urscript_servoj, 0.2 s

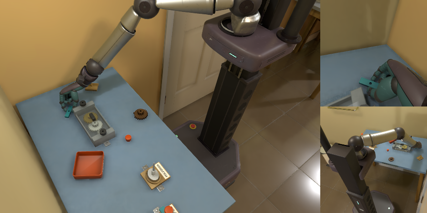R joints 43 99 17 44 -92 -12 97, 680 -318 16, 33 37 -87, 74 -67 0, 8, tips 15 30 124, 15 63 125, 7 43 75, -10 40 66, -21 39 59. Torso joints 881. Base. Camera 834 506 899, -43 -51 -74, -80 59 6
servoj([0.7420, 1.7324, 0.2893, 0.7618, -1.6019, -0.2143, 1.6976])
rq_move(234)
set_thumb([0.015, 0.030, 0.124])
set_index([0.015, 0.063, 0.125])
set_middle([0.007, 0.043, 0.075])
set_ring([-0.010, 0.040, 0.066])
set_little([-0.021, 0.039, 0.059])
set_torso([0.881])
set_base([0.000, 0.000, 0.0000])

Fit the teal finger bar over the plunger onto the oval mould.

servoj([0.7423, 1.7335, 0.2912, 0.7614, -1.5998, -0.2131, 1.6940])
rq_move(255)
set_thumb([0.015, 0.035, 0.124])
set_index([0.016, 0.057, 0.125])
set_middle([0.006, 0.043, 0.075])
set_ring([-0.009, 0.040, 0.066])
set_little([-0.021, 0.040, 0.059])
set_base([0.000, 0.000, -0.0001])
